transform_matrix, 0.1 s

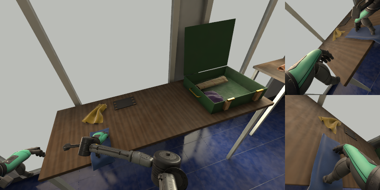R 527 -47 14, 2 -1 -100, 97 -25 2, 96, tips 16 -7 123, 21 106 124, 4 106 125, -13 107 122, -28 104 102. L 481 230 97, 14 -7 -99, -90 41 -16, 65, tips 15 -6 124, 21 -87 125, 4 -87 125, -12 -87 122, -28 -90 109. Base. Camera 60 -213 700, 75 -17 -63, -29 -95 -8
right matrix: 0.249 0.968 0.020 0.527 0.969 -0.249 -0.005 -0.047 0.000 0.020 -1.000 0.014; gripper: 0.096; thumb: 0.016 -0.007 0.123; index: 0.021 0.106 0.124; middle: 0.004 0.106 0.125; ring: -0.013 0.107 0.122; little: -0.028 0.104 0.102
left matrix: -0.418 -0.897 0.144 0.481 -0.908 0.412 -0.073 0.230 0.006 -0.162 -0.987 0.097; gripper: 0.065; thumb: 0.015 -0.006 0.124; index: 0.021 -0.087 0.125; middle: 0.004 -0.087 0.125; ring: -0.012 -0.087 0.122; little: -0.028 -0.090 0.109
base: 0.000 0.000 0.000

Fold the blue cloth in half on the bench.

right matrix: 0.278 0.961 0.014 0.523 0.961 -0.278 -0.007 -0.048 -0.003 0.015 -1.000 0.013; middle: 0.005 0.106 0.125; ring: -0.012 0.107 0.122
left gripper: 0.066; ring: -0.012 -0.088 0.122; little: -0.028 -0.089 0.109
